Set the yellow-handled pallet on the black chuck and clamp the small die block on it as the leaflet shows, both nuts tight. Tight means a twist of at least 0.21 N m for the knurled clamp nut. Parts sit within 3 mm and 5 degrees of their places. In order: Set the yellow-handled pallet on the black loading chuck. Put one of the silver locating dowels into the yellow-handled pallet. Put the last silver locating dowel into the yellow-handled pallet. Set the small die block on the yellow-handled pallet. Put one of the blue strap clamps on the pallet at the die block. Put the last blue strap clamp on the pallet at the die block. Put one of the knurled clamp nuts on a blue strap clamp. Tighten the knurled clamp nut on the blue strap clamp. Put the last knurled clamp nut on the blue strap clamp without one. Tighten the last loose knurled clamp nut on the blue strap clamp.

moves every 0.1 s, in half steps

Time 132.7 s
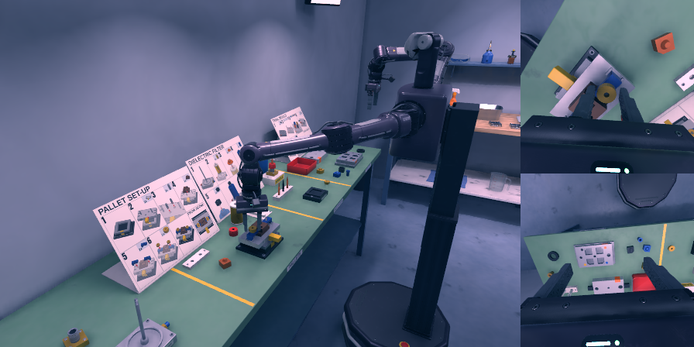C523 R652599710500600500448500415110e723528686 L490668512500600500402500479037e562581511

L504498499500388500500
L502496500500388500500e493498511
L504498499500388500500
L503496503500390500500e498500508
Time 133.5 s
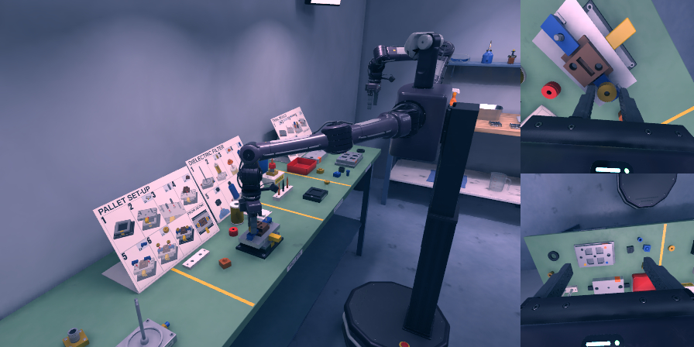C523 R652599710500600500448500415110e723528686 L490667512500600501525501403037e562581511

L504498501500428500475e494498507
L502498500500460500500
hold
hold
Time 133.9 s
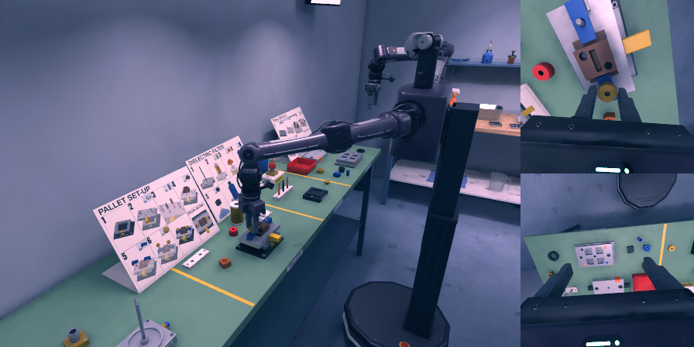C523 R652599710500600500448500415110e723528686 L490668512500600500555500417029e561580512

hold
hold
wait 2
L506498501500526500500
L506498501500556500500
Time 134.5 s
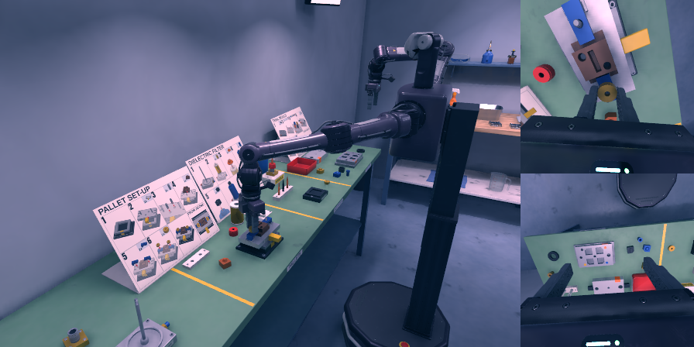C523 R652599710500600500448500415110e723528686 L490668512500600500548500412028e561580512

L506498501500578500500
L506498501500596502500
L506498501500602502500
L506498500500604500500
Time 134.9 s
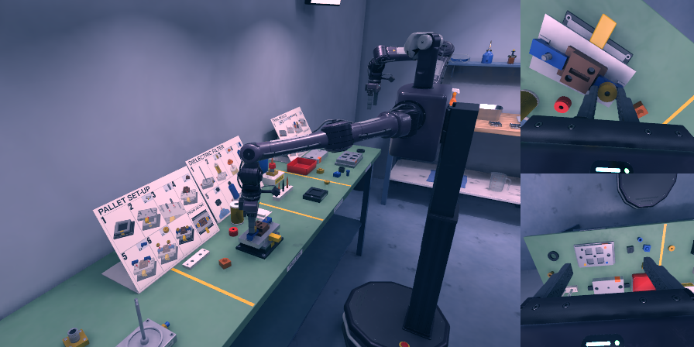C523 R652599710500600500448500415110e723528686 L490668512500600500491500400028e562579511

L506498500500604500500e494488507
L506498500500604500500
L504498499498604500500
L505498497498602500500
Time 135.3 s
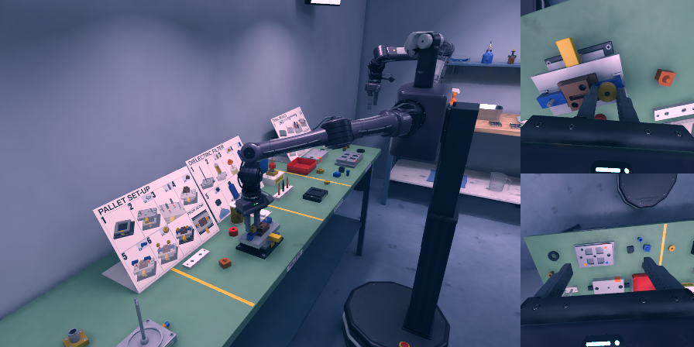C523 R652599710500600500448500415110e723528686 L490668513500600501417500445028e562576511

L505498497498602500500
L505498497500602500500
L503498497500604500500
L503498497498604501500
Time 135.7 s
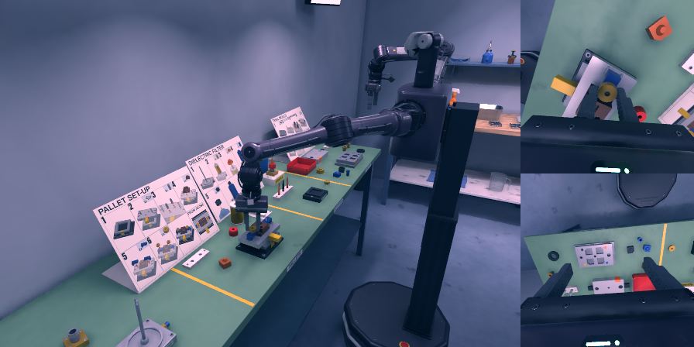C523 R652599710500600500448500415110e723528686 L490668513500600501402500521028e561575512

L503498497498604501500
L501498496500602502500e499504504
L500498498500602502500
L500498498500604502500e497502503
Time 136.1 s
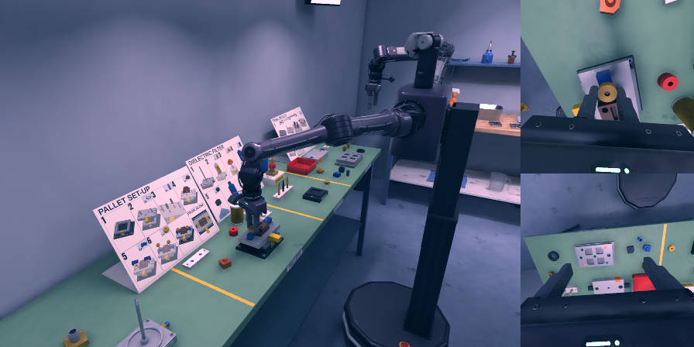C523 R652599710500600500448500415110e723528686 L491668513500600501438500579028e562574511

L500498498500604502500e499506504
L500498498500600502500
L500498498500586502500e499504504
L500498500500570502500
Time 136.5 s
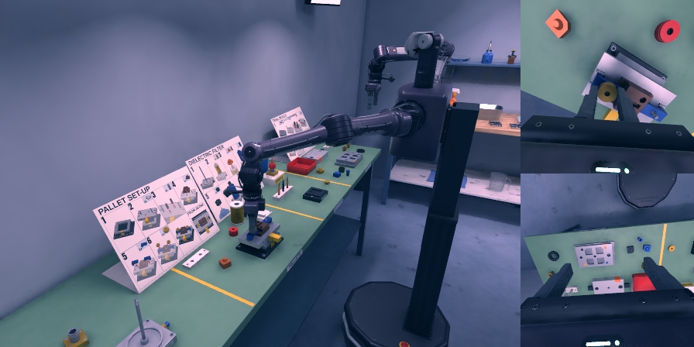C523 R652599710500600500448500415110e723528686 L491668512500600500511500599028e562574511

L500498500500558502500
L500498500500554502500
L500498500500552500500
L500498502500552500500e494504507
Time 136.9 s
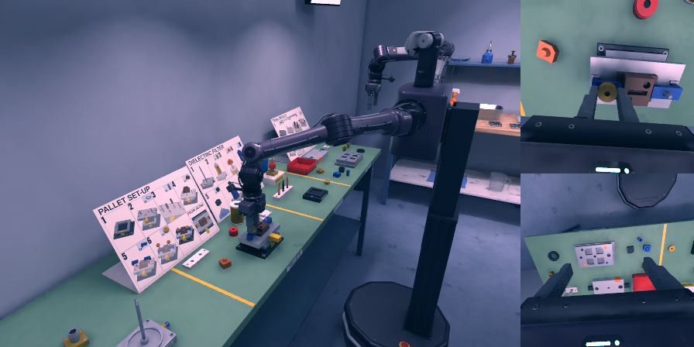C523 R652599710500600500448500415110e723528687 L491668512501600500557500582029e561574512

L500498502500554502500
L502498500501554502500
L502498500502554500500e495504503
L502498500500554500500
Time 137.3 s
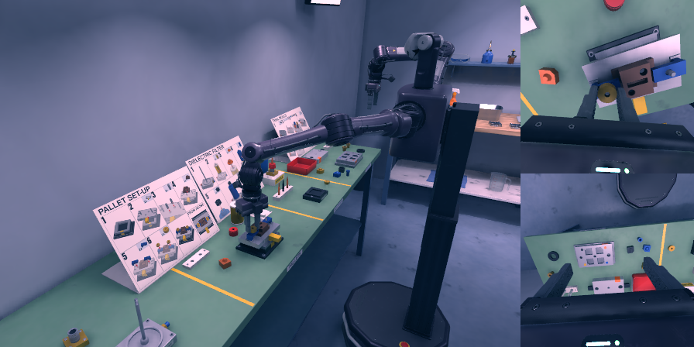C523 R652599710500600500448500415110e723528686 L490668512500600501584500554029e562574511

L502498499498554500500
L504498499498554500500
L502498499500554502500
L502498499500550500500
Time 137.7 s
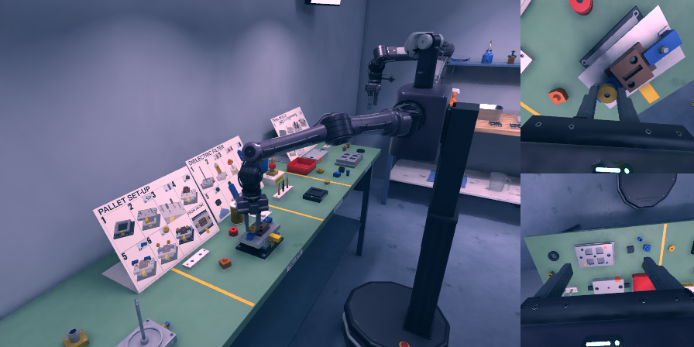C523 R652599710500600500448500415110e723528686 L490668513500600500599500517029e561573512

L502498499500532500500
hold
hold
L502498499500500500515
L502498499500500500514
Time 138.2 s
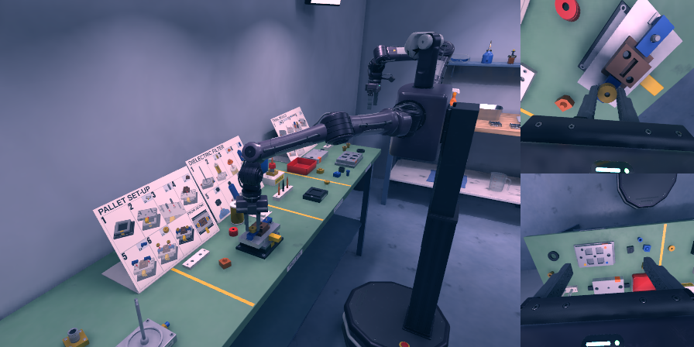C523 R652599710500600500448500415110e723528686 L490668512500600500600500503029e561573512

hold
hold
hold
hold
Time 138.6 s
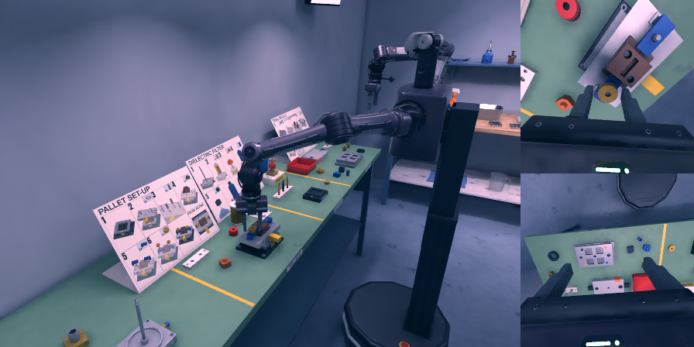C523 R652599710500600500448500415110e723528686 L490668512500600500600500503043e561573512

hold
hold
L504484501
L505472503
L516468519500492500500e509490482
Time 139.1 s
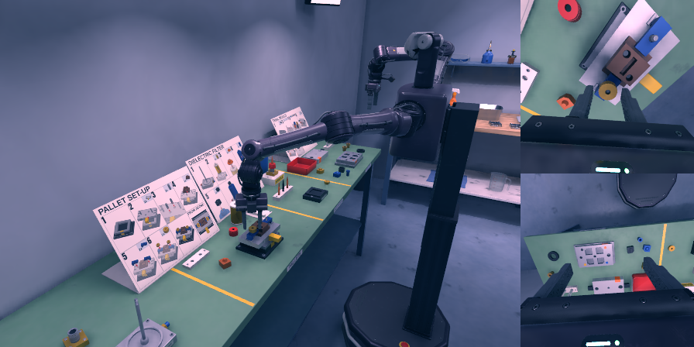C523 R652599710500600500448500415110e723528686 L490666512500600500600500503043e562571511

L529470539500480500505e515494473
L547474566500468500500e522494464
L562480588500458500500e521494468
L567488600500452500500
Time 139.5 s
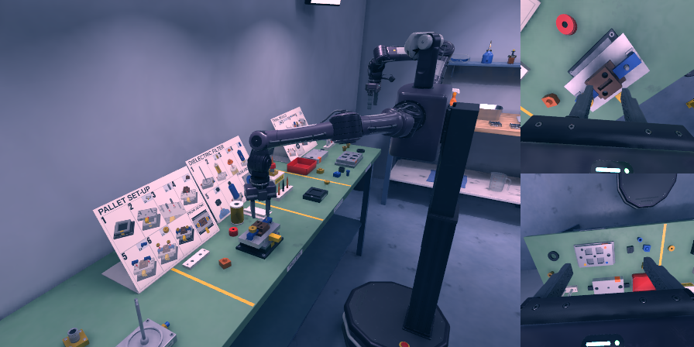C523 R652599710500600500448500415110e723528686 L500660526500600500597500526043e567570503

L570492605500448500500
L572496605502448500500
L570498605502448500500
L571500603500448498500
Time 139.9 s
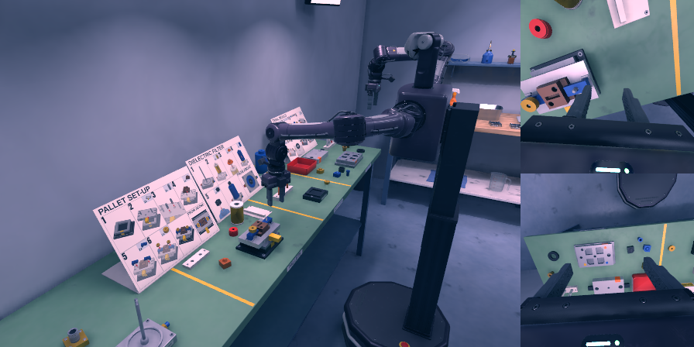C523 R652599710500600500448500415110e723528686 L513659546499600500582501557048e568571501

L573498603500448498500e479490532
L573498603502448500500
L570498605502448500500e473482549
L571500603502448499500e469482564
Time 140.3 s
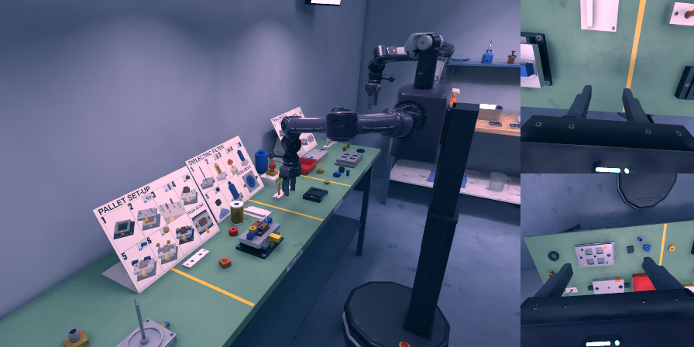C523 R652599710500600500448500415110e723528686 L529659570499600500553500585048e563568510

L571498603502448499500e469488573
L571500603500448498500e470484585
L571498603500448500500e473486588
L571498603502448500500e480486594
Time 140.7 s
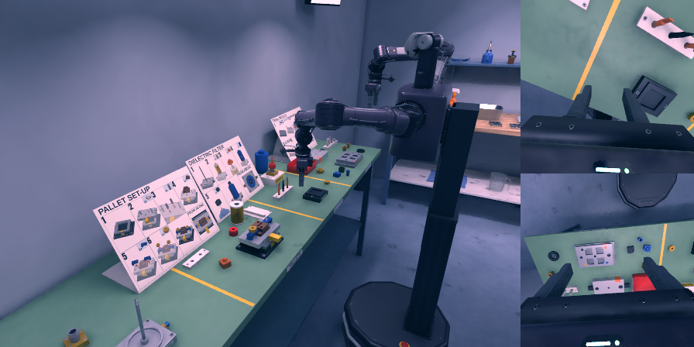C523 R652599710500600500448500415110e723528686 L544659593500600500516500599048e557565527

L571500603502446500500e486484602
L569498600500446498500e493494608
L571498601500448498500e502494612
L571500601502448500500e510498612
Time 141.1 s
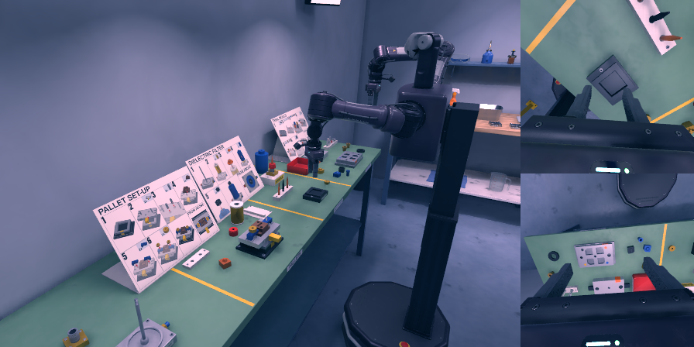C523 R652599710500600500448500415110e723528686 L562659619500600499471500596048e555562551

L569502600502448500500e521500613
L569508600502450499500e529504611
L568516598502450499500e536520608
L565532591502452500500e540538601
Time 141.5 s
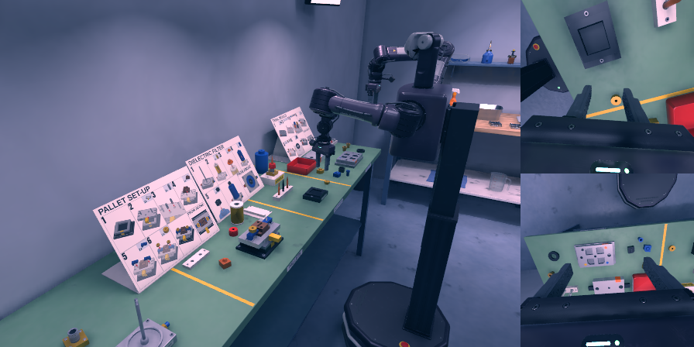C523 R653599711500600500448500415110e723528686 L577661643500600500436500577048e561564576

L557548583502456500500e544550592
L544564563502468500500e541554573
L527572538502478500500
L513560516
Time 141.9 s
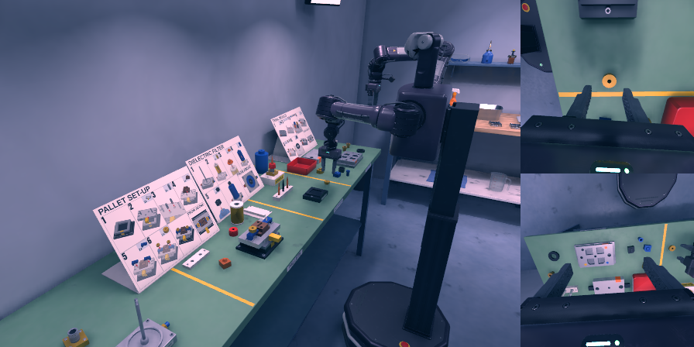C523 R653599711500600500448500415110e723528686 L587675658499600500419500558048e570575592

L503540503502496500500
L499518498
hold
hold
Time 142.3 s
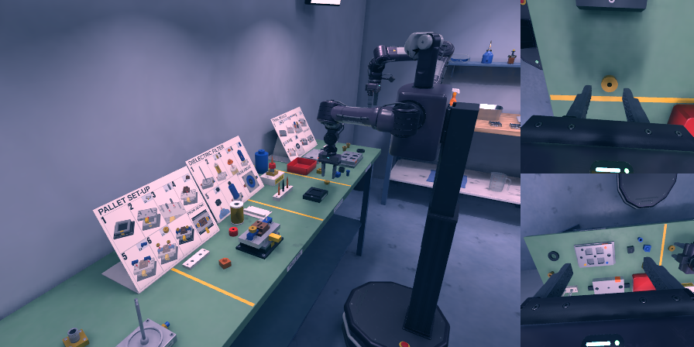C523 R652599710500600500448500415110e723528686 L587681658499600500417499556048e571579593

hold
hold
hold
L498500493
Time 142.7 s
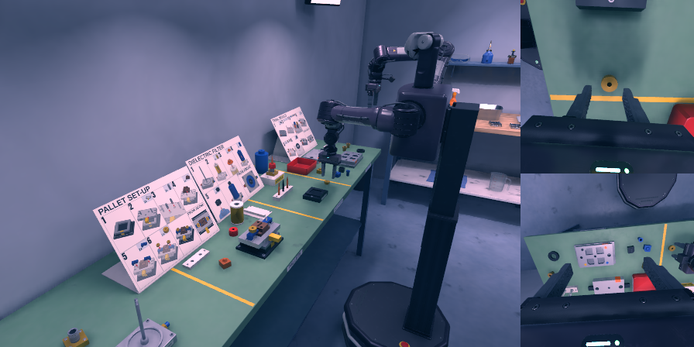C523 R652599710500600500448500415110e723528686 L587681658499600500418499557048e571579593

hold
hold
hold
L498512500
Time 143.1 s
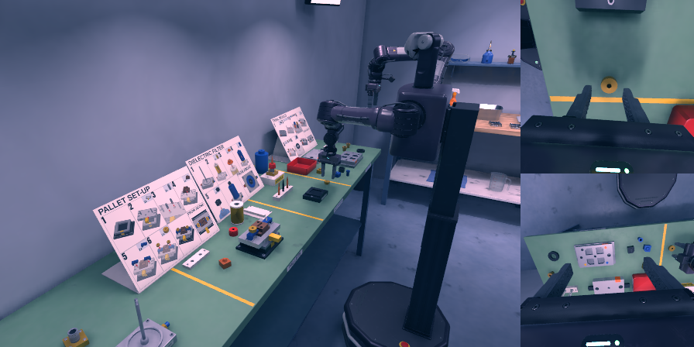C523 R652599710500600500448500415110e723528686 L587681658499600500418499557048e571579593

L496528501499500498500
L496534499
L499532498
L499518496
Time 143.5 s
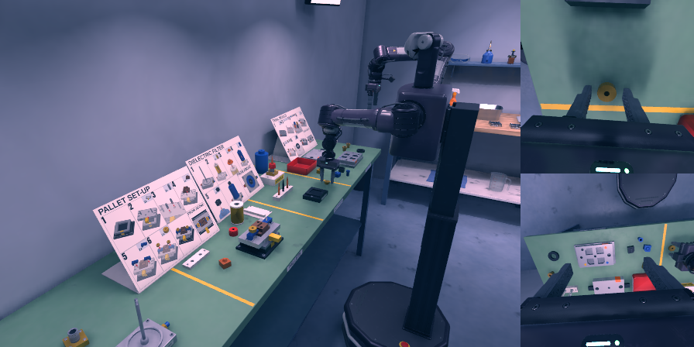C523 R652599711500600500448500415110e723528686 L586688659501600499418501557048e572584594

hold
hold
L502498499502500500467
hold
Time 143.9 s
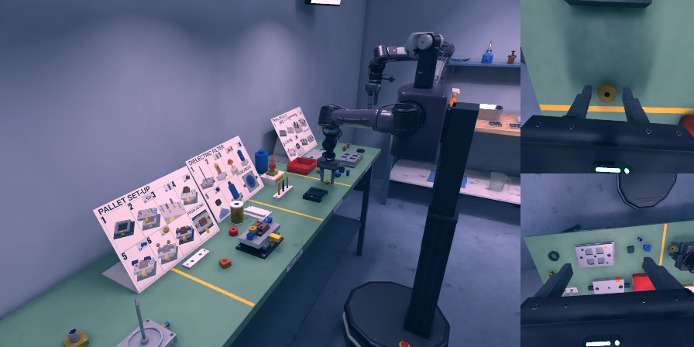C523 R653599710500600500448500415110e723528686 L586689659500600500418500557048e572584594

hold
hold
hold
hold
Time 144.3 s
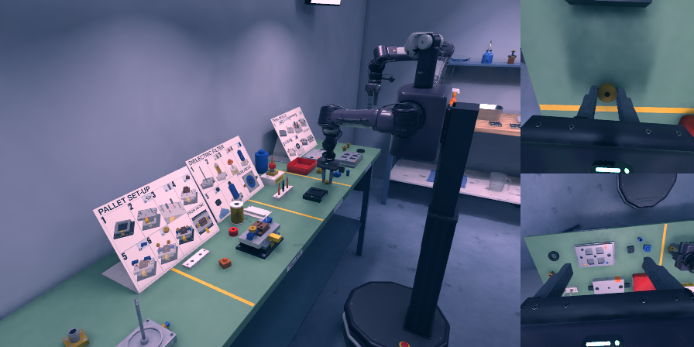C523 R652599710500600500448500415110e723528686 L586689659500600500418500557029e572584594

hold
hold
L499482496
L499460496
L494434490500496500500
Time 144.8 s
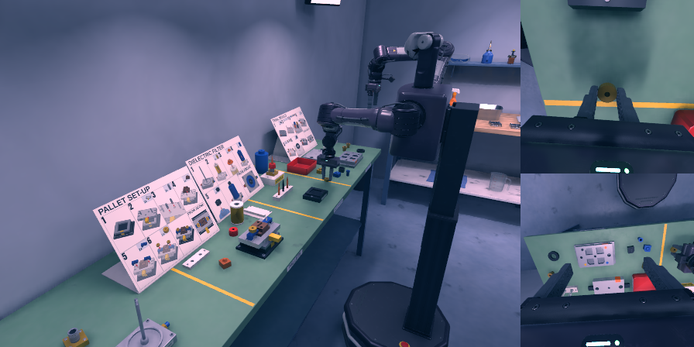C523 R652599710500600500448500415110e723528686 L586683658500600500417500556029e571582593

Re496498501 L489412477500488500500e479448476
L474406456500476500500e468436455
L461412436498466500500e466432440
L447432418498454500500e464442423
